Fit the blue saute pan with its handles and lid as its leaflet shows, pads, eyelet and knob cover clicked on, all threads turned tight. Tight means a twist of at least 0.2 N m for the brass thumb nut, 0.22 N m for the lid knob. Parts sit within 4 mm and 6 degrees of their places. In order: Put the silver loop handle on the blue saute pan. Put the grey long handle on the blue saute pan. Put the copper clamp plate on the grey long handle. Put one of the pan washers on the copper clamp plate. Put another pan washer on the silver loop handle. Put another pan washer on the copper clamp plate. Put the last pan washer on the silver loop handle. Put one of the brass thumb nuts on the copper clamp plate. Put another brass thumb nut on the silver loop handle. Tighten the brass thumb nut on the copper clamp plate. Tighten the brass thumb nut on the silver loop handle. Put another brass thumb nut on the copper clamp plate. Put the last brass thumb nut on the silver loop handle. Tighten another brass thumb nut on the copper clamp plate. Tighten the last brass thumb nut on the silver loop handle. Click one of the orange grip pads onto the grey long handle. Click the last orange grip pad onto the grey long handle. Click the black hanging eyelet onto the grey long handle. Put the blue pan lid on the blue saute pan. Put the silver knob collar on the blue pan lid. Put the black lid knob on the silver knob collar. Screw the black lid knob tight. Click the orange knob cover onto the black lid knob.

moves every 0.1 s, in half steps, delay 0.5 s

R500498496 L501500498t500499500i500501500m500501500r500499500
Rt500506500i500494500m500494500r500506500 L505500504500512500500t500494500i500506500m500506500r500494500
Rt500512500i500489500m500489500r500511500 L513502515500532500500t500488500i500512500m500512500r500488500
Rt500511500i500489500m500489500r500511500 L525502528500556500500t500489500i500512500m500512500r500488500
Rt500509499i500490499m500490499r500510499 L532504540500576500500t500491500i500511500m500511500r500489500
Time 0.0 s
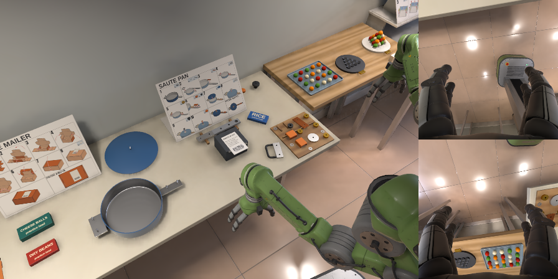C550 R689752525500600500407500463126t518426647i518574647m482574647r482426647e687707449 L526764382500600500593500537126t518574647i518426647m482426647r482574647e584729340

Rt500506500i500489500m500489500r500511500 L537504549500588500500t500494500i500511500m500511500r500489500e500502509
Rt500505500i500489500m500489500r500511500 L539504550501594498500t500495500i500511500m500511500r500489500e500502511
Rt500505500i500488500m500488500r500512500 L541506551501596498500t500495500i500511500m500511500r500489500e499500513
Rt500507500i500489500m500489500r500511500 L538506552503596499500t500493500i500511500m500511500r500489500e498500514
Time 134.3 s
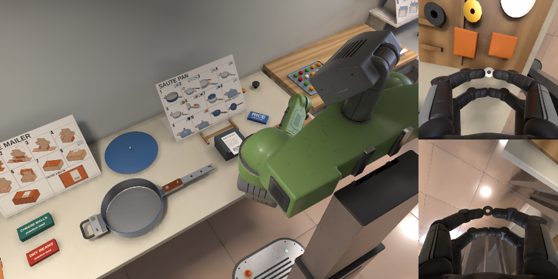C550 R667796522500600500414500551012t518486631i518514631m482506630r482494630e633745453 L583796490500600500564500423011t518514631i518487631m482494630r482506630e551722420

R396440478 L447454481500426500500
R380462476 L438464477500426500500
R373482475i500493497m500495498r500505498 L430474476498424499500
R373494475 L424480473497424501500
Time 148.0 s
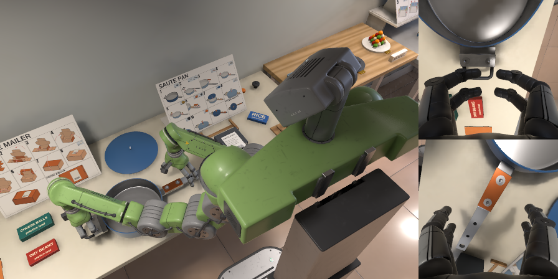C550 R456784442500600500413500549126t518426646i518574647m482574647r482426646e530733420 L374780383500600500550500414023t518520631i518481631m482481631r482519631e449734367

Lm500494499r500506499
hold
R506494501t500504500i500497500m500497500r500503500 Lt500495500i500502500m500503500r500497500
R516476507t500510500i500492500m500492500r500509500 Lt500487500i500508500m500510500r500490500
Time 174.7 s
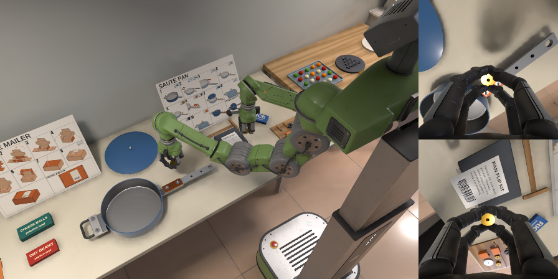C550 R528773491500600499484500599000t519493646i518505645m482504646r482493646e603715469 L448777450500600499597500474000t519503646i518497646m482496646r482502646e519736425

Li500505498r500496498 B493556500
Lt499497498 B493558500
B493559500
Lt499496498i500506497r500494497 B493559500
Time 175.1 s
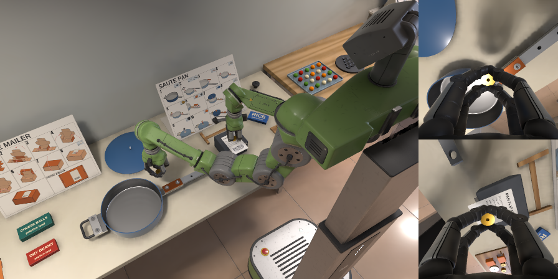C550 R513773480500600500484500599000t519493646i518505645m482504646r482493646e589715459 L433777440500600499597500474000t519503646i518497646m482496646r482502646e505736415

Lt499494497i500508496m500507496r500492496 B493559500
B493557500
Lm500508496 B494554500
Lt499493497i500510495m500510496r500491496 B494550500
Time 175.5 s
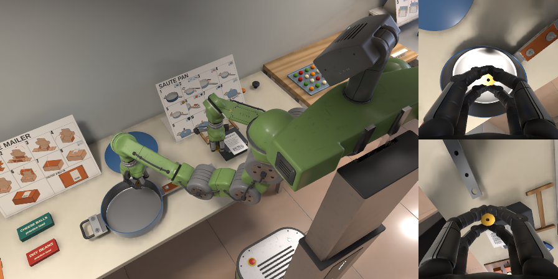C550 R494773466500600500484500599000t519493646i518505645m482504646r482493646e570715445 L414777426500600500597500474000t519503646i518497646m482496646r482502646e486736401

B495547500
Li500509496m500509496 B495542500
Lt499495498i500507497m500506497r500494497 B496537500
Lt499496498i500506497 B496531500
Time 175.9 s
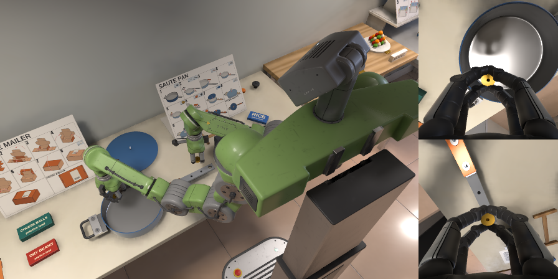C550 R473773452500600500484500599000t519493646i518505645m482504646r482493646e550715431 L394778411500600500597500474000t519503646i518497646m482496645r482502646e466736387

Li500506497m500505498 B497524500
B498517500
R506498501 Lt499495498i500508497m500507497r500493497 B499510500
Lt499494497
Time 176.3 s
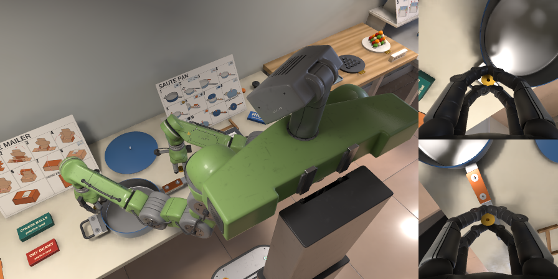C550 R458773441500600500484500599000t519493646i518505645m482504646r482493646e534715419 L378778400500600500597500474000t519503646i518497646m482496646r482502646e449736375

Lt499495498i500507497m500506497r500494497
Lt499496498i500505497m500505498r500495498
Li500506497
hold
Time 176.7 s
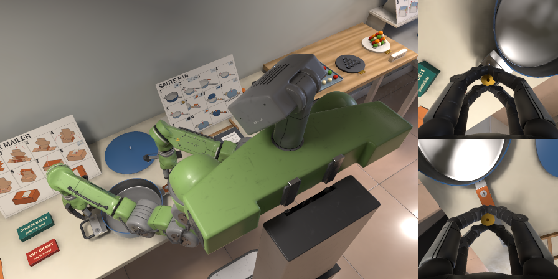C550 R450773435500600500484500599000t519493646i518505645m482504646r482493646e525715413 L370778395500600500597500474000t519503646i518497646m482496646r482502646e441736369

Lm500506497r500494497
hold
hold
Lt499495498i500507497
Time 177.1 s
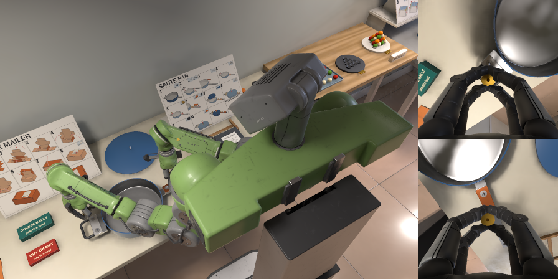C550 R450773435500600500485500599000t519493646i518505645m482504646r482493646e524715413 L371777395500600499596500474000t519503646i518497646m482496646r482502646e440736369

Lr500493497
Lr500494497
R499510497 L500504496t499496498i500506498m500505498r500495498
R496526494 L494512493i500505498m500504498r500496498
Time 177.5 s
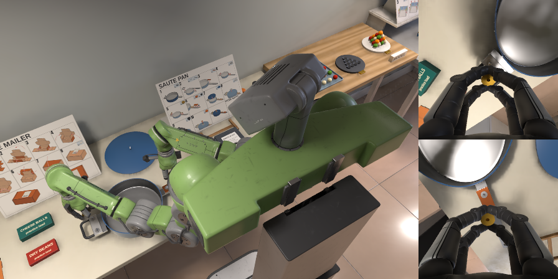C550 R450773435500600500484500599000t519493646i518505645m482504646r482493646e524715413 L370778395500600500597500474000t519503646i518497646m482496646r482502646e440736368

R492534492 L491516492
R492532492 L491514492502498501500
R497522497 L496510494i500506497m500505498r500495498
R501512498 L502506496m500506498
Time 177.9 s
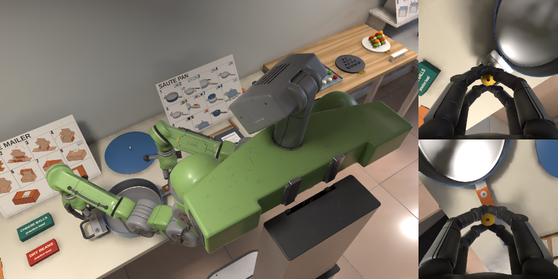C550 R450773435500600500484500599000t519493646i518505645m482504646r482493646e524715413 L370777395500600499596500474000t519503647i518497646m482496646r482502646e440736368

R503504499 Lt499495498i500507497r500494498
Li500506497r500494497
L503498499t499496498i500505498m500504498r500495498
Lt499498499i500503499m500502499r500498499
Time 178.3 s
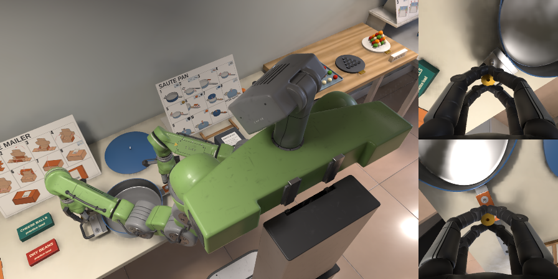C550 R448780434500600500484500599000t519493646i518505645m482504646r482493646e523717412 L368781393500600500597500474000t519503646i518497646m482496646r482502646e439737368

Li500504498m500503498r500497498
Lt499497499m500504498r500496498
Li500505497
R498502495 L509500504t499496498m500505498r500495498
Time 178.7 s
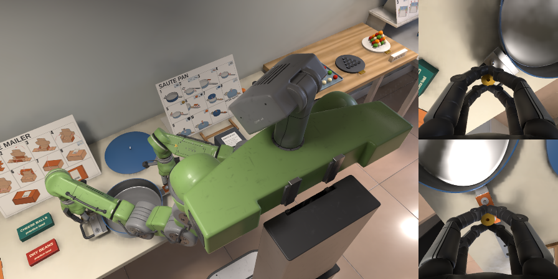C550 R448781434500600500484500599000t519493646i518505645m482504646r482493646e522718412 L368782393500600500597500475000t519503647i518497646m482496646r482502646e439738368

R489504491502500501500 L516504514i500505498m500504498r500496498
R481506488 L519506517
R481506489 L517506516i500507497m500506497r500494497
R488508493 L513508510t499496498
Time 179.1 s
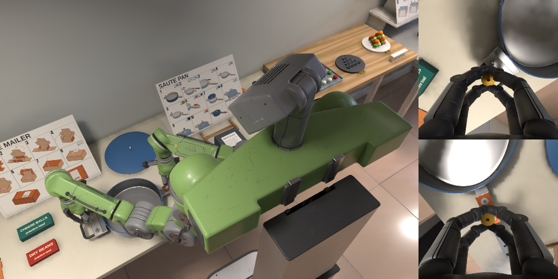C550 R448781434500600500484500599000t519493646i518505645m482504646r482493646e522718412 L368782393500600500597500475000t519503647i518497646m482496646r482502646e439738368

R498510495 L507510505t499495498
R503512497 L504510500i500507497r500493497
R503512499 L504510500
R503514499 L503514499t499496498i500506497m500505498r500495498
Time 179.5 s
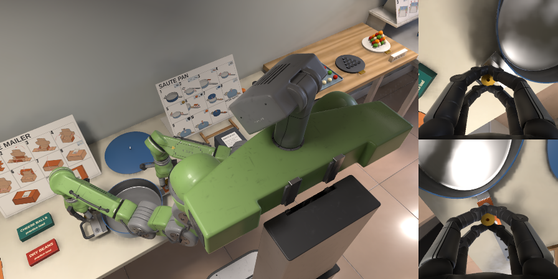C550 R445783432500600500484500599000t519493646i518505645m482504646r482493646e520718412 L370783396500600500597500475000t519503646i518497646m482496646r482502646e440739368

R504518500 L501516498i500505497m500504498r500496498
R503514499 L503514499m500505498
Ri500486493r500514493 Lt499495498i500507497m500506498r500494497
Rt499509496m500485493 Lt499493497i500510496m500509497r500490496
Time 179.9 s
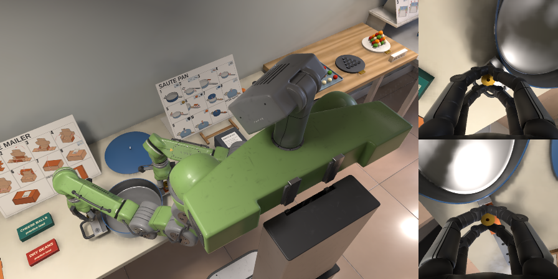C550 R443785431500600500484500599000t519493646i518505645m482504646r482493646e519719412 L371786397500600500597500474000t519503647i518497646m482496646r482502646e441740369

Rt499510495i500485493m500484492r500515493 Lm500509496r500490495
R504500500500502500500 L502498496500502500500t499496498i500505498m500505498r500494498
R504500500500534500500t500510495 L502500496498534499500m500504498r500495498
R504500500500580500500 L502500496498576499500t499495498i500506497m500505497r500493497
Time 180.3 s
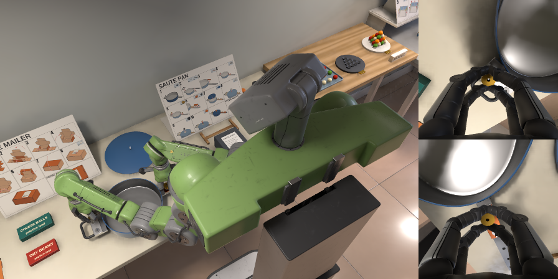C550 R443788431500600500484500599000t519493646i518505645m482504646r482493646e518720412 L371789397500600500597500474000t519504647i518497646m482497646r482503646e442741369

R504500500500608500500 L503500497500604500500m500506497
R503500499500618500500 L502500496500612500500i500508496
R503500499500618500500 L502498496500612500500i500507497
R503500499499618502500 L501500498500614500500m500506498
R503500499501618503500 L501500498500614500500t499497498i500506497m500505498r500494497
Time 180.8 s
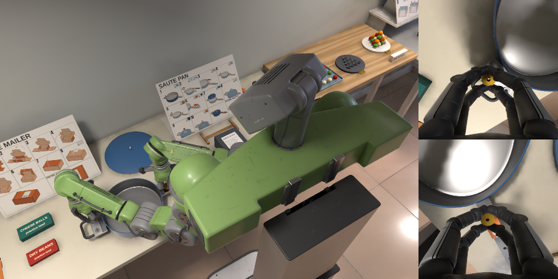C550 R443788432500600500493500600000t519493646i518504646m482504646r482493646e518721412 L371789397500600500594500466000t519503646i518497646m482497646r482504647e442741369

R502500501502618501500 L501498498499614502500
R502500501500618500500 L501500498499612502500
R502500501500618500500 L501500498500612500500t499495497i500511495m500509495r500490495
R502500501500618500500 L501498498500612500500t499494497i500513495m500511495r500489495
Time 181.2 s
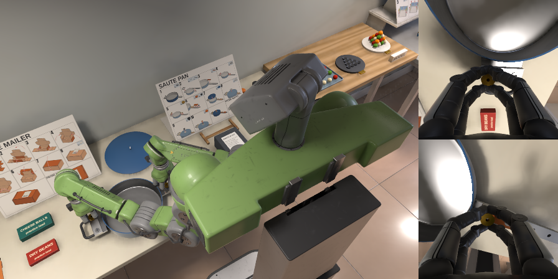C550 R443788431500600500568500573000t519493646i518504646m482504646r482493646e518724412 L371789397500600500544500410000t519502646i518496646m482496646r482503646e442739369

R502500501500618500500 L501498498500612500500t499493496i500514493m500512494r500488493
R501498503499618502500 L501498498500612500500r500488494
R503500503499616502500 L502500496500612500500t499494497i500513494m500511495r500489495
R504500502500618500500 L502498496499614502500t500491495i500517491m500515492r500485492
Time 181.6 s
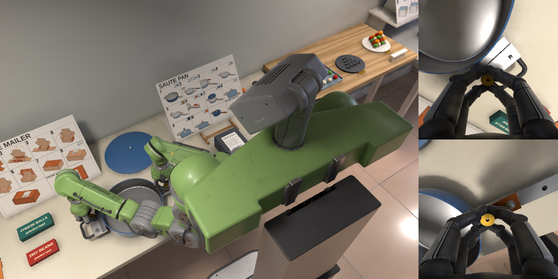C550 R443788431500600500600500497000t519493646i518504646m482504646r482493646e519727412 L371789397500600500465500406000t519502646i518496646m482496646r482503646e442738368

R504500502500618500500 L503498497499614502500t500491496m500514493e503482499
R504500502500618500500 L503498497499612502500t500493497i500516492m500512494r500487493
R504500502500618500500 L502498496500612500500t499489495i500519490m500515492r500482491
R504500502500618500500 L502498496500612500500t499493497i500515493m500511495r500487494
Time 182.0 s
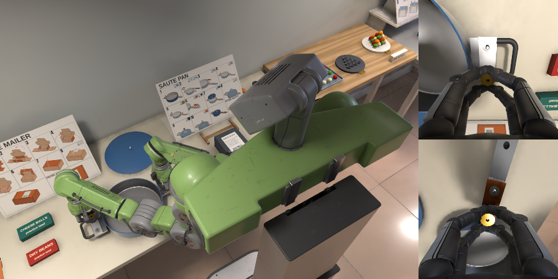C550 R443788431500600500563500422000t519493646i518504646m482504646r482494646e518730412 L371789397501600500408501461000t519502645i518495646m482496646r482503646e442735368

R504500502500618500500 L502500496500612500500t499494497i500513494m500510495r500488494
R505500502500618500500 L502500496499614502500t499495497i500511495m500507496r500491495
R504498502500618500500 L502498496499614502500t499489495i500518491m500514493r500482491
R504498502500618500500 L501498498500612500500t499493497i500513494m500510495r500487494
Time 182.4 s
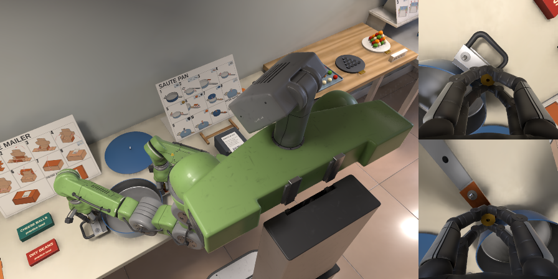C550 R443788431499600500483500401000t519493646i518504646m482505646r482494646e518732412 L371789397500600500409500541000t519502645i518495647m482497646r482503646e443732368

R504500502500618500500 L501498498500612500500t500488495i500517491m500514493r500481491
R504500502499618502500 L501500498500612500500
R504498502499618502500 L501498498500612500500
R504498502500584500500 L501500498500580500500i500518491
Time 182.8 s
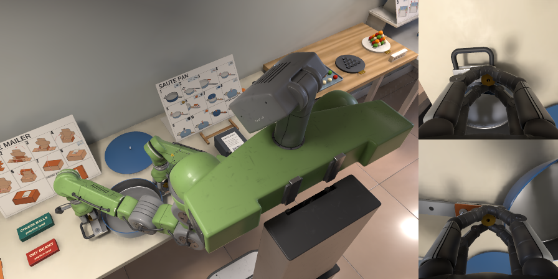C550 R443788431500600500415500448000t519496645i518502645m482505646r482494646e518734412 L371789397500600500467500594000t519502646i518496646m482497645r482504646e443729368

R504500502500538500500 L501500498500536500500t499501499i500502499m500499500r500497498
Lt499488494i500518491m500514493r500480490
Lt499488494
R504500500500498500500 Lr500480490
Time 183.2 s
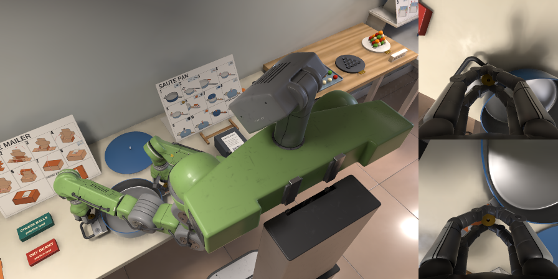C550 R443789431500600500405500530000t519496645i518502645m482505646r482494646e518735412 L371789397500600500545500589000t519502646i518496647m482498645r482505647e443726368

R504500500500464500500t499506497i500492495m500487493r500512494 L503500499499466502500t499492496i500513493m500510495r500484492
R504500500501418498500t499498500i500502499m500498498r500502498 L503498499499420502500t499501498i500502497m500500499r500496496
R504500502501388498500t499491501i500510501m500508500r500494500 L503500499500390500500t499510500i500492500m500490501r500508499
R504498502500380500500t500488502i500512502m500510501r500492501 L503498499502382501500t499511500i500488501m500488502r500511500
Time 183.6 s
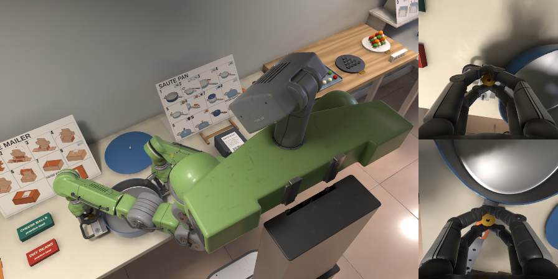C550 R443789431500600500423500564000t519495645i518502645m482505646r482494646e518736412 L371789397500600500574500567000t519503646i518496646m482497645r482505647e443725368

R504498502500378500500t500489502i500512502m500509501 L503496499502380501500t499511501i500487502m500487502r500513501
R504498500500380500500i500509502 L502496501500382500500m500493501r500511501
R503498499500382500500t500499500i500503500 L502498501500382500500t500501500i500498500m500498500r500507501
R503498499500382500500t500501500i500499500 L503498499499382502500r500501501
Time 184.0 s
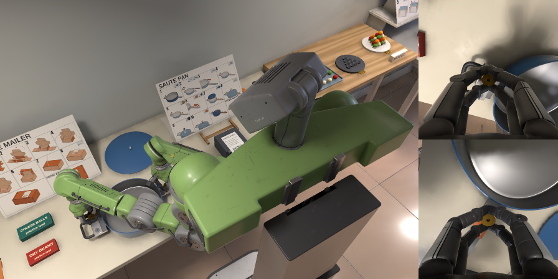C550 R443789431500600500409500542000t519496644i518503645m482505646r482493646e518735412 L371789397500600499554501584000t519504647i518497646m482497645r482504647e443726368

R503498499500382500500t500502500 L505498498500382500500r500498500
R503498499500380500500 L503498499500382500500
R503498499500380500500 L503498499500382500500
R503498499500382500500 L502498501500382500500r500499500
